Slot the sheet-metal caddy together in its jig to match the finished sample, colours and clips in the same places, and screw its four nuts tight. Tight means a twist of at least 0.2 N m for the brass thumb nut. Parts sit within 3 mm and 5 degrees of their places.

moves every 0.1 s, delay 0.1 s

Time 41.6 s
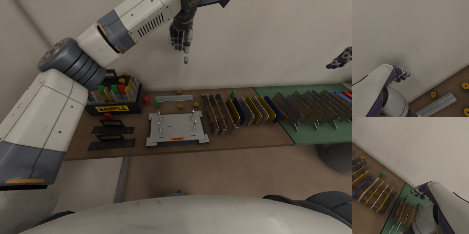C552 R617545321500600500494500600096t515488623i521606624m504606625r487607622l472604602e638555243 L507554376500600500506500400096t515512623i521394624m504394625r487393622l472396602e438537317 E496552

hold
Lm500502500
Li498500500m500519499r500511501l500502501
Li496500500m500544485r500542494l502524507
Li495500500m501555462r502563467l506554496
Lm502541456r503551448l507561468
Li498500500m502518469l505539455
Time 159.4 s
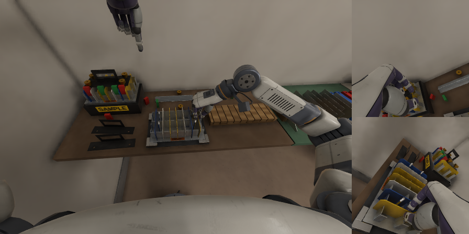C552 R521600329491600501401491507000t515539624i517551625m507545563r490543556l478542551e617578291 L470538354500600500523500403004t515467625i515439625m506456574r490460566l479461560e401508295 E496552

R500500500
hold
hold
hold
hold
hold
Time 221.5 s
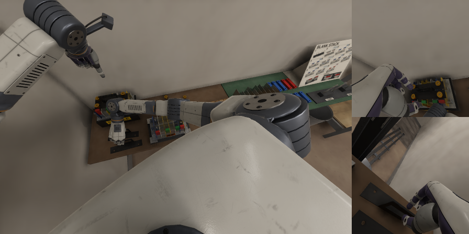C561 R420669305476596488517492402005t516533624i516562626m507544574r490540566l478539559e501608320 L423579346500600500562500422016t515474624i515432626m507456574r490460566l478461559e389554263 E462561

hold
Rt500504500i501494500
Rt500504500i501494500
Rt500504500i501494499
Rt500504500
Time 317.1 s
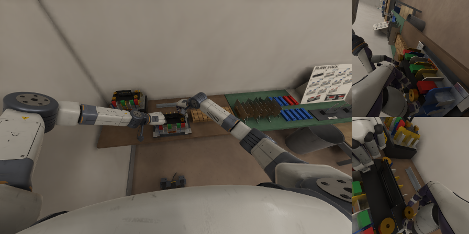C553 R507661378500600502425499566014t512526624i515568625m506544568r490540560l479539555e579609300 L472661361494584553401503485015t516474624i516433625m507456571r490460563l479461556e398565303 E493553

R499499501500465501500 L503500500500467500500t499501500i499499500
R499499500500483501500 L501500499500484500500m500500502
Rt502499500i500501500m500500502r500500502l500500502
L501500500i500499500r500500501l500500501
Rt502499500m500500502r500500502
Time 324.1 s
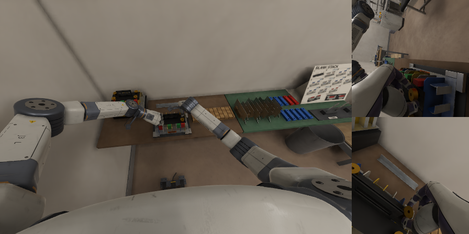C554 R508661379499600502474498597012t514528624i515566625m506544568r490540561l479540555e570618293 L472661361525584549410502543013t514473624i515434626m506456568r490460560l478460554e399571302 E493553

R502500501500453500500t500499500 L505499499500452499500
R503501502500455500500i501500500 L505499501500454499500t500501500i499498500m500500502r500500502l500500501
R502500502500455500500i500499500 L505500501500454500500i500498500r500500503l501501503e518498511
R500499502500455501500t500498500m500500502r500500502l500500502e491478524 L504500500500455500500m500500502r500499503e523508511
R499499501500455501500t501505500i499497500m500500506r499500505l500500505 L503501500500455500500t500500501i500506500m500500505r500500504l501501504e528515511
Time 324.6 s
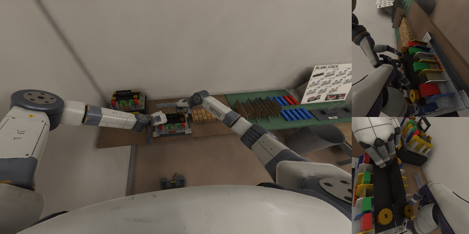C554 R508661378499600501411499546014t514527624i516568625m506544569r491540561l479539555e579607302 L472661361481584551408503462017t515476624i515431626m507456570r490460563l479461556e400565304 E493553

R499499501500453501500t501505500i499496500 L504500501500453500500i500506500r500500503
R500499500500472501500i500501500 L502500500500472501500i500506500l500500502
R500499501500510500500t500502499i500497499 L499500498500509501500i500506500
R500500500500537499500t500507498i501493498m500500498r500501498l501500498 L496500497500535500500t500497499i500502499
R499500498500545500500t500510497i501487497m500500497r500500497e526520474 L495500495500545500500t501492498i501506498m500500499r500500499l500500499e465488485
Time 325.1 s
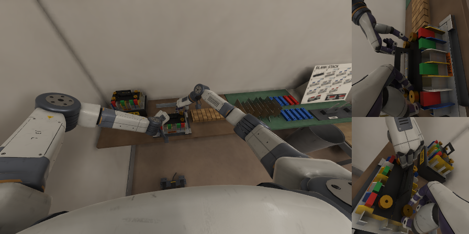C554 R508661379498600500401498516011t515530624i515568625m506544574r490540566l478539560e572601310 L472661361466584543424503435014t515476625i515438626m507456574r490460566l479461560e408570307 E493553

R498499497500546501500t502511497i502488497m500500497l501500497e510529470 L495500496500547500500t501488497i502510496m500500497r500500497l501500497
R499499499500546501500t504511497i502488497m500500497r500500497l501500497 L495500498500547500500t500486497i502514496
R499499499501547501500t505512497m500500497r500500497e491526476 L495499499499546500500t500488497m500500497r500500497l501499497
R498499499501548500500m500500497r500500497l500500498 L494500500499547500500i502513496m500500497r500500497l501500497
R498499499501545500500m500500497r500500497l500500498 L494500500499541500500m500500497r500500497
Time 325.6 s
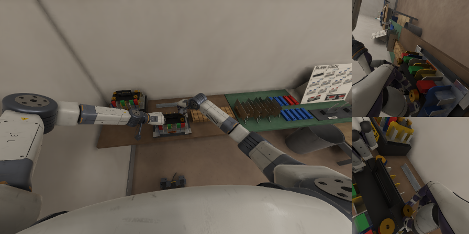C554 R508661379499600501445498584009t513530624i516565625m507544569r490540562l479539555e577613297 L472661361508584554401502512011t516473624i515438626m507456571r490460563l479461556e396566302 E493553

R498499500501534500500 L495500500499522499500t499488497m500500497r500500497l500500498
R498499500501522500500m500500497r500501497l500501498
R498498500500510499500 L498500499500500500500t499490498m500500497r500499497l500499498
R498498500500503499500i501490497m500500497r500501498l500501498
Lm500500497l500499498
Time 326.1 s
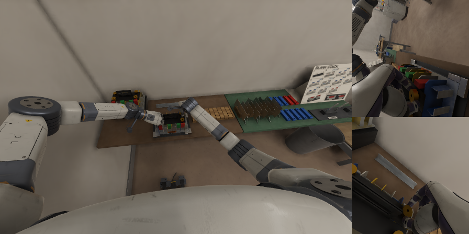C554 R508661379500600502486498599009t513530624i516565625m507544565r490541558l478540553e567620291 L472661360523584549408502539011t515472624i515437626m507456567r490460559l479460553e397569302 E493553

hold
R498499501500497500500t503507498i501494498 L498500500500500500500t500494499i501508498
R498499501500490500500t500501500i500499500m500500501 L498500500500501500500t500499500i500501500m500500501l500500501
R498499500500479500500t500498500i500502500l500500501 L499500500500494500500t500502500i500498500
R498499500500466500500t500497500i500503500 L502500500500476500500t500504500i500497500
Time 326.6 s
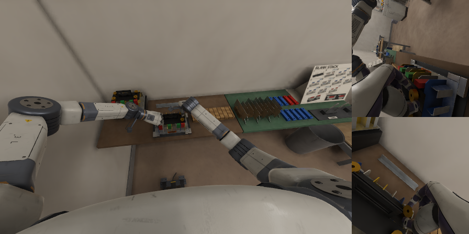C553 R508661379500600502476498597011t513528624i515566625m507544564r490541557l478541552e569620292 L472661361523584549408502539012t515473624i515435626m507456565r491459558l479459552e397569302 E493553

R500500500500457500500 L505500499500460500500t500505500i500497500
R502500500500454500500i500501500 L505499499500454500500t500502500
R503500501500453500500i500499500 L505499500500454500500
R502500502499454501500t501499500i500500501m500499504r500500503l501499502 L505500501500454500500t500499500i500498499m500500502r500501504l500500502e521505511
R501501502499454501500t502505500i500497500m499500510r500499509l501498507 L505501501500454500500t500494500i501509499m499501509r500500509l500502507e527512512
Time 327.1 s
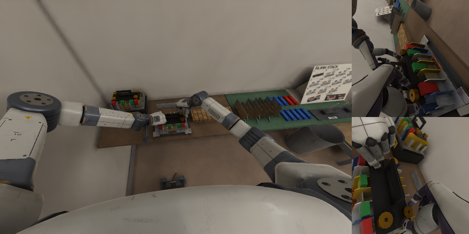C553 R508661379499600502415498553014t513526624i515568625m507544565r490541557l478541552e578609301 L472661361485584552405503469018t515476624i515432626m507456566r490459558l478459553e398566303 E493553

R500501501499453500500i500501500 L504501502500452500500i501507499e533518512
R499500500500460500500 L503500502500460500500t500495500i500506500e532518510
R500499500500494501500t500499500i500499500 L501500499500494501500t501497499i500503499m500499501
R500499499500528500500t500505499i501493499m500500499r500501499 L499500498501528501500t502493498i501508498m500499498r500500498l501499499
R500500498500544500500t499510497i501488497m500500497r500500497l500500498 L496500497501544500500t502487497i502512496m500500497r500500497l501499497e470482490
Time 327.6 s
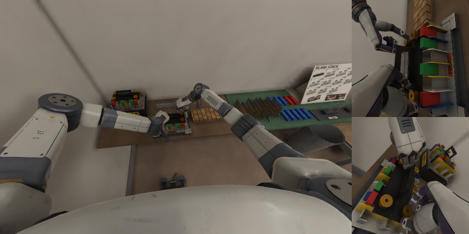C554 R508661379498600500400498510012t516528624i515568625m506544574r490540566l479539559e569601310 L472661361463584540429502430012t515473625i515436626m506457574r491459566l478461559e410571307 E493553

R498499498500546501500t500512497i501487497r500500497l501500497e516527470 L496499497500547500500t501486496i502512496m500500497
R499499499500547501500t502511497m500500497r500500497e501532468 L496500498499548500500t500487497i502513496m500500497r499500497l501500497
R500499500500549500500t504512497m500500497r500500497l501501497 L496500499499550500500i502514496m500500497r499500497
R499499500501549500500m500500497r500500497 L495500499500549500500m500500497l500500498
R499499500501549500500m500500497r500500497l500500498 L494500500500549500500m500500497r500500497l500500498
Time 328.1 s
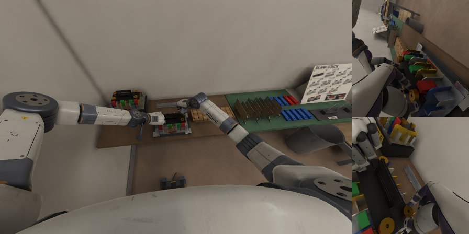C554 R508661379498600501441498581009t514530624i515565625m506544570r490540561l479539555e576614296 L472661361505584554400502507011t516472624i516437626m506456569r490460562l479461555e397565302 E493553

R499499500501548499500m500500497r500500497l500500498 L494500502499549500500
R499499500500543499500t502509498i501492498e468509495 L495500502499543500500t499491498i501510497m500500498
R499499501501511499500t501503499i501497499m500500501r500500501l500501500 L498500500499510499500t500497499i501504499m500500501r500500501
R500499501501475499500t500499500i500501500m500500502l500500501e526488509 L502500499499475500500t500502500i500499500l500500501
R500499500500456499500t501498500i500504500 L504500498500456500500t500504500i500498500
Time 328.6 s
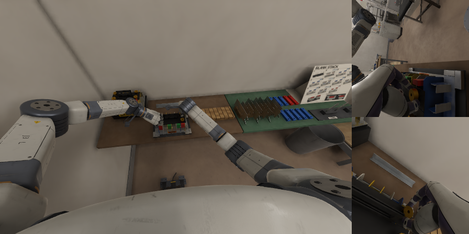C554 R508661378499600502488498599011t514528624i515565625m506544567r490540559l479540553e565621291 L472661360531584544416503554011t516471624i516435626m506456567r490460560l479461554e401572303 E493553

R501500500500451500500t500498500 L505500498500452500500t501505500i500496500
R501501501500452500500i500502500 L505500500500453499500
R502501502500453500500i499500500 L505499501500453500500e514488511
R502500502500453500500t500498500i499500500m500500502r500500502l501500502 L505500501501453500500t499499500i499498499m500500502r500500502l500500502e521501512
R502499501500454501500t501504500i500497500m500500506r500500506l500499505 L504500501501454501500t499496500i500506499m500500506r500500505l500500505e521516508
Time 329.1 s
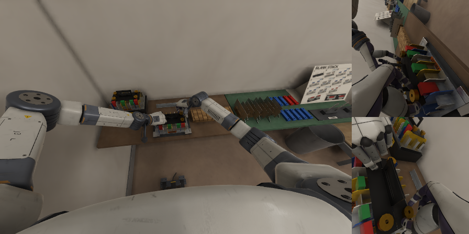C554 R508661378499600501418499557015t514526624i515569625m506544568r490540560l479540554e578610300 L472661361488584552404503473018t516477624i516431626m506456568r490460561l478461555e398565303 E493553

R500499501499453501500t501505500i501495500 L505500501500454500500t499495500r500500505e526523508
R499499501499455500500m500500504l500500503 L504501501499456501500t499496500i500505500
R499499500500482500500t500500499i500499500 L502501501500483501500t500499500i499500500
R500500500500519500500t500505499i500496499m500500499 L500500499500519501500t501495499i501505499r500500499l501500499
R501500499500541500500t500510497i501491497m500500497r500500497l500501498 L497499498501541500500t501491498i501510497m500500497r500500497l501500497e471481491
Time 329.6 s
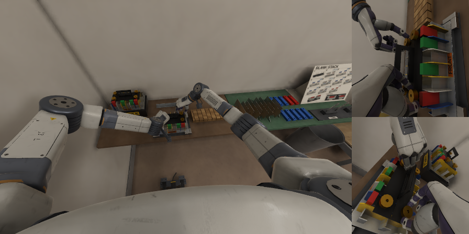C554 R508661378498600500400498505012t515528624i515567626m506543574r490540566l479539559e569601310 L472661360462584538432502427013t515474624i515435625m506456574r490460566l478461559e410573306 E493553

R500499498500546501500t501512497i502486496l501500497e521523472 L497499497501547499500t501487497i502512497
R499500498501546501500t503511497m500500497l501500497e509527471 L497499498500547500500t500488497m500500497r500500497l501500497
R499499499501546500500t505511497m500500497r500500497l501501498 L496499499500547500500t500487497i502512497m500500497r500500497l501500498
R499499499501547500500m500500497l500500498 L496500499499548500500m500500497l500500498
R498499499501548500500t506511497m500500497r500500497l500500498 L495500500499549500500i501512496m500500497r500500497l500500498
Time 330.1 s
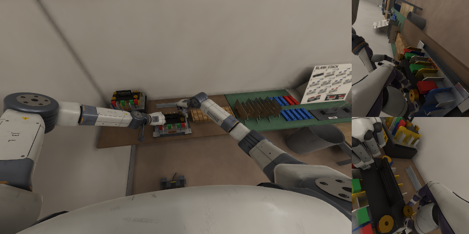C554 R508661379499600501435499576009t513530624i516565625m506544570r491540562l479540556e578612298 L472661361501584555400502499011t516472624i516437625m506456570r490460561l479460555e397566302 E493553

R498499500501550500500m500500497r500500497l500500498 L494500501500550500500m500500497l500500498
R498499500501549500500i501489497 L494500502500549500500i502512496
R498498500501525500500t502506499i500495499m500500499r500500499e481506497 L497499501499525500500t500495499i501506499m500500499
R498499500501488500500t500501500i500501500m500500502r500500502l500500501 L501500499499488500500t500501500i500501500m500500502r500500501l500500501
R499499500500461499500t501498500i500503500r500500502 L504500498500462500500t500503500i500499500
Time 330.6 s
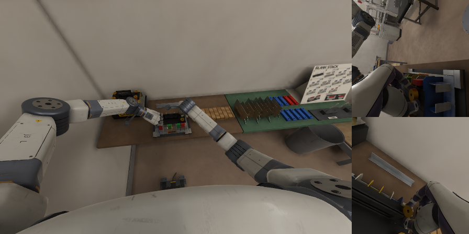C554 R508661378500600502493498600010t511529624i515565625m506544566r491540559l479540554e565621291 L472661361533584543419502558011t516472624i515435626m507456566r490460559l479460553e402571303 E493553

R499499500500453500500i500504500 L505499498500453499500t500505500i500497500
R500500501500452500500 L505499499500452499500
R502500502500453500500i500501500 L505500500500453500500i500497500r500500501l500500501
R502500502500454500500t501498500m500500502r500500502l500500501 L505500501501454500500t499500500m500500502r500500502l500500502e516498510
R502500501499454501500i500499500 L505500501501454500500l501501503e521509510
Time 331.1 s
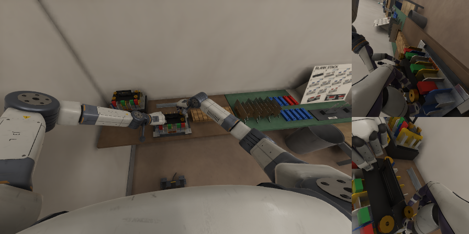C553 R508661379499600502422499562014t513527624i516569625m506544568r491540561l479540555e579610299 L472661361491584553402503480018t516477624i515432626m507456568r491460561l478460555e398565303 E493553

R500499501499454501500t502499500i499496500m500500506r499500505l500499505 L504500501500454501500t499494500i500506500m500500506r500499505l501501504
R499499501500453501500t502501500i499500500 L504500503500453501500
R499499500500469501500t502505499i501496499m500500502r500501502l500500502 L503500502500469501500t500495500i500507500l500500502
R500500500500505500500t502511498i502492498m500500497r500501498l500501498 L501501499500505501500t500498500i500504499e498497500
R501501499500534499500t502513497i502489497r500500497l501500497 L498500499501535500500t502493498i501509497m500500499r499500499l500499499
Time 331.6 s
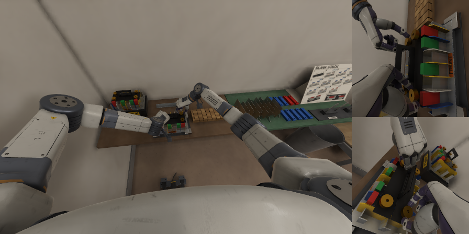C554 R508661379497600500400497501012t515528624i516566625m507543574r490540566l478539559e569601311 L473661360460584537435503424013t514473625i515435626m507457574r491459566l479461559e410572307 E493553

R500500498500545500500t501511498m500500497r500500497l501501497e528519474 L497500497500546500500t502487497i502512496m500500497r499500497l501500497
R499499498500546500500i500490497m500500497r500500497 L497500496500547500500t501486496i502513496l501500497
R500499499501545500500t505509498m500500497r500500497l500500498e508520477 L497500498500546500500t500488497m500500497r500500497l501500497
R500500500501545501500t507509498m500500497r500500497l500500498 L497500498499546500500m500500497r500500497
R500499500501547501500t508509498m500500497r500500497l500500498 L496500498499547500500m500500497l500500498
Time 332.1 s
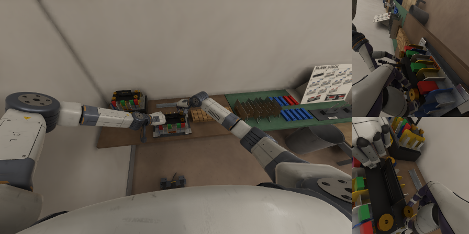C554 R508661378499600501430499571009t511530623i516565624m507544568r490540561l479540555e579609300 L472661361497583555400502492010t516471624i515436626m507456571r490460562l479461556e398566302 E493553

R500499500501549500500 L495500499499548500500m500500497r500500497l500500498
R497500499501549500500t508511498i501490498m500500497r500501497l500501498 L494500500499549500500
R496499498500540500500t506507499i501494499m500500498r500501499 L495500500499540500500t500492498i502510497m500500498
R495499498500507500500t502502500i500499500m500500501r500500501l500500501 L499500500500507499500t499498499i500503499m500500501r500500501
R494499499500472500500t501497500i500503500 L502500499500472500500t499502500i500499500l500500501
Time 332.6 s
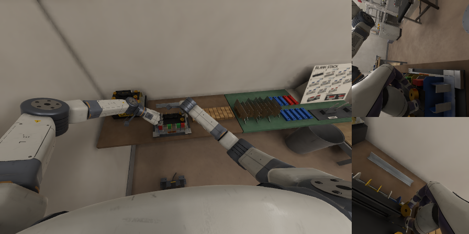C554 R509661379500600502498498600005t509533623i515563624m507544564r490541558l478541552e567620292 L471661361535584542422502562010t517471624i515436626m507456567r490460559l479461554e401571303 E493553

R495499499500454500500t502495500i500505500 L504500497500455500500t499504500i500496500
R496500499500451500500 L505499498500452499500t500506500i500494500m500500501r500500501l500500501
R500500500500452500500 L505499500500453499500t500506500i500494499m500500502r500500502l500500502
R501500501500454500500t502499500 L505500501500454500500t499503500i500497500m499501503
R502500502500454501500t502497500i500499500m500500501r500500501l500499501e500475525 L505500502500454500500t499500500m499501503r500500502e521501512
